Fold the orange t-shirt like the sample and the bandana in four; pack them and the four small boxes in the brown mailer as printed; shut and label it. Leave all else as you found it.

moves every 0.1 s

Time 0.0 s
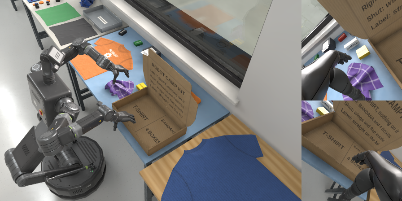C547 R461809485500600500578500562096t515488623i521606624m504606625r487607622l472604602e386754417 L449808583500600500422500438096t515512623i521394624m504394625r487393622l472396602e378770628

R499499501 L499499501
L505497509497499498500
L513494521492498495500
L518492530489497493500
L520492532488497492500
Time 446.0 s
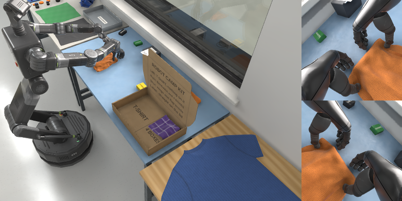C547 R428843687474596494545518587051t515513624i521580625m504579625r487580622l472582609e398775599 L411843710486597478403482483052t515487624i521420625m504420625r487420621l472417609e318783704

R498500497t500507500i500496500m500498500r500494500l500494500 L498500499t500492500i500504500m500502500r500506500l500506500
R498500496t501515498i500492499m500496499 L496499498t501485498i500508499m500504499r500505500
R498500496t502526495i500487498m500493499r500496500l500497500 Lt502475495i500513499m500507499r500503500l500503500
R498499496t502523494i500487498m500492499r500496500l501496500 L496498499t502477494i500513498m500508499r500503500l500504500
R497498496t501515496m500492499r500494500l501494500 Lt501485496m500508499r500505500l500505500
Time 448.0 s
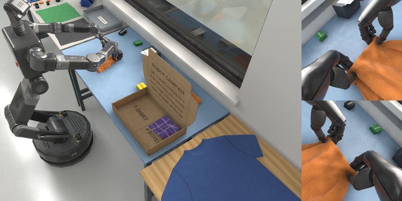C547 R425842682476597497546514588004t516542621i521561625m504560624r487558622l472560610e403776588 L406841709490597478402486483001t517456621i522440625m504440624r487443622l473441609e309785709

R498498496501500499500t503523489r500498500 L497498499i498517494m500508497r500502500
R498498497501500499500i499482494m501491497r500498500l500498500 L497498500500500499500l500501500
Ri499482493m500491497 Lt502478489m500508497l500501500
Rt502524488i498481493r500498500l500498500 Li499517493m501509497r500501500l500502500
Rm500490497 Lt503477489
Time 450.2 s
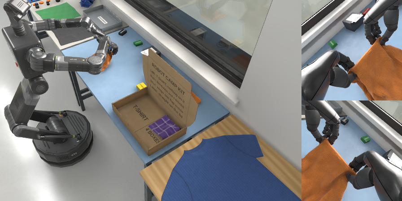C547 R418820676482598509550502587002t518542622i524560626m504559626r487553622l473554610e411768572 L398820704502598481402498479001t517456622i523440626m505441625r487447622l473445609e296782718

R489474490503501498500e505488486 L487474492500499497500
R488475490502501499500i497479492e504488487 L487474492501499497500
R488475489502501499500e504488488 L487475492501499497500
R488475489502502499500t503526487m501489495l500499500e503490488 L486475491500499498500e490491507
R488475488502502499500 L486475491500499498500
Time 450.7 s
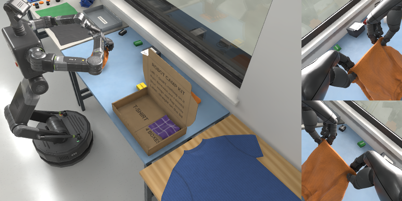C547 R412807672485598514552496585002t516542622i520561626m504558626r487552622l473554610e413762565 L392807699508598482403504477001t517456622i523440626m505441626r487447622l473445609e289778722

R488474489502501498500r500499500 L486474492501500497500
R489474489502501498500t503527486i500478491 L486474492501500497500
R490474490502502499500 L488474493500499498500
R492474491502502499500 L490473494500499498500
R493473493 L492473495r500501500
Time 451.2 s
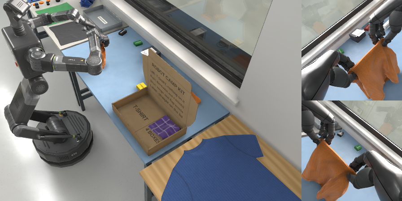C547 R406794667488597519554491583002t517542622i522561626m505559626r487552622l473553610e414757560 L386794695514598483403509476001t517456622i524440626m505441626r487447622l473445609e286774724

R495472494 L493472497500500499500
R496473495500500500500 L493472498
R496472495e501484499 L494472497
R496471495e501482499 L495471497
R497471495 L495470498
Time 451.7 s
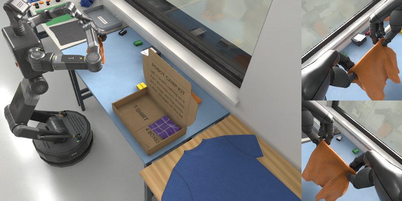C547 R404779665489597520555490583002t517542622i522561626m505559626r487552622l473553610e415750559 L383779694515597483404510476000t517455622i524439626m505440626r487448622l473445609e287768726

R498472496 L496471499
R498473497 L497473499
R499478498 L498478500
R500483498 L498483500e503488501
R501489498 L499489500
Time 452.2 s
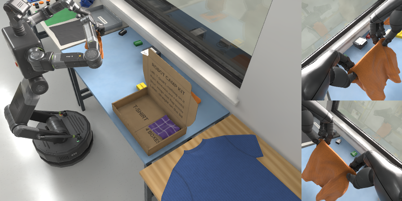C547 R403767664488597520555490583002t517542622i522561626m505559626r487552622l473553610e414744560 L382767693514597483403510476000t518455622i524439626m505440626r487448622l473445609e290762726

hold
hold
hold
R500499499
hold
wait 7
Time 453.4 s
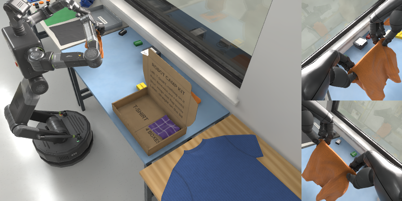C547 R403766664488597519554490583002t517542622i522561626m505559626r487552622l473553610e414743560 L382766693514597483404510476000t518455622i524439626m505440626r487448622l473445609e290761726

B500499500
B500496500
L499498500 B499490500
B499483500
B498477500
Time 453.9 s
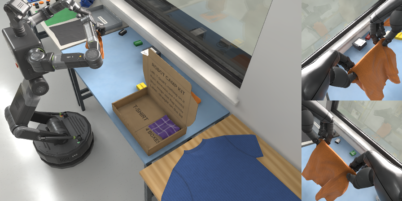C547 R405766660489597519554490583002t517542622i522561626m505559626r487552622l473553610e417743557 L384766689515597483404510476000t518455622i524439626m505440626r487448622l473445609e292761723

R503499495 B498471500
B497465500
B497460501
B497456501
B496451500
